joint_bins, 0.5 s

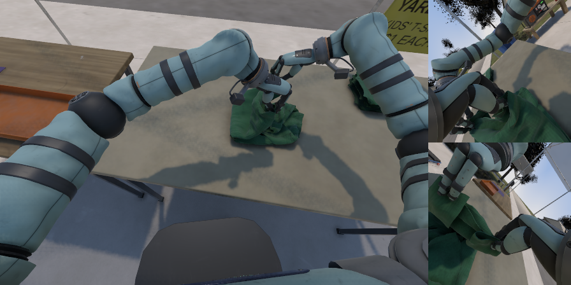R joints 53 61 -19 86 132 -88 -21, 571 -252 143, 8 24 -97, 32 91 25, 0, tips 13 32 105, 18 43 106, 2 44 107. L joints 88 14 -55 79 106 -66 -3, 452 -211 149, -3 -24 -97, 9 97 -24, 0, tips 13 -32 104, 18 -43 106, 3 -37 105. Torso joints 180. Base. Head -6 49. Camera 176 -10 479, 49 -6 -87, -10 -100 2

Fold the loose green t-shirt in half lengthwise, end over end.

105 130 143 118 140 126 101 0 128 128 128 128 128 128 128 128 128 131 104 120 102 116 136 124 0 128 128 128 128 128 128 128 128 128 128 128 128 128 128 128
